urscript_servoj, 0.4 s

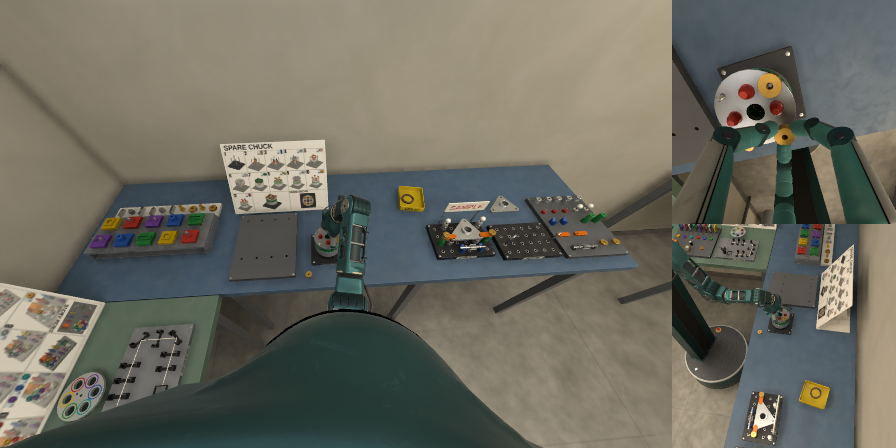R joints -2 23 88 32 -87 130, 541 71 119, 0 0 -100, -55 -84 0, 19, tips 0 -16 152, 16 9 152, -16 9 152. Torso joints 812. Base. Head 8 54. Camera 102 10 837, 58 8 -81, 14 -99 0
servoj([-0.0298, 0.4055, 1.5412, 0.5532, -1.5122, 2.2694])
rq_move(223)
set_thumb([0.000, -0.016, 0.152])
set_index([0.016, 0.009, 0.152])
set_middle([-0.016, 0.009, 0.152])
set_torso([0.812])
set_base([0.000, 0.000, 0.0000])
set_head([0.1391, 0.9508])

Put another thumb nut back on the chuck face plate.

servoj([-0.0298, 0.4011, 1.5282, 0.5538, -1.4961, 2.2588])
rq_move(221)
set_thumb([0.000, -0.018, 0.152])
set_index([0.017, 0.009, 0.152])
set_middle([-0.017, 0.009, 0.152])
set_base([0.000, 0.000, -0.0002])
set_head([0.1378, 0.9509])
